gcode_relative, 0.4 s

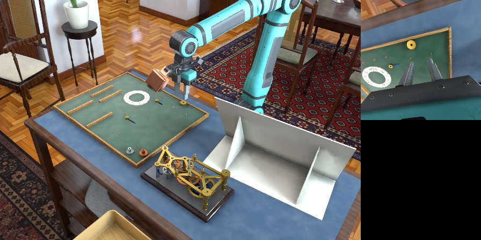R 480 -150 94, 1 1 -100, 12 99 1, 35. Base. Camera 1415 454 820, -66 -43 -61, -56 83 3

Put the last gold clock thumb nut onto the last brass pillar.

G91 G1 X-17.7 Y-8.7 Z-27.2 A-0.3 B0.2 C-1.1 S34.8
